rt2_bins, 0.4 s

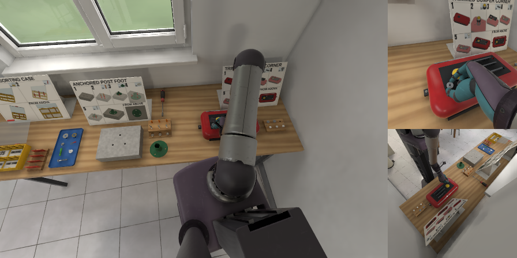R 435 -124 93, 40 35 -85, 66 -75 0, 7, tips 15 31 124, 15 62 125, 6 44 71, -10 41 63, -21 39 56. Base. Camera 4 134 955, 45 -13 -88, -28 -96 0

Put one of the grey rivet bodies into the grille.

0 128 128 124 128 128 128 246 128 128 128 128 128 128 128 128 128 128 128 128 128 128 128 128 128 128
